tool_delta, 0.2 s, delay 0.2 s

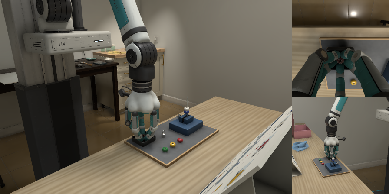R -14 336 606, 0 100 0, 99 0 -17, 14, tips 0 -14 147, 13 -4 148, 9 12 146, -9 13 148, -14 -5 148. Camera 368, -1 33 94, 100 2 0

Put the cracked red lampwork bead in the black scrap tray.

R500499500500500500501t500499500i501500500m501501500r500501500l499500500
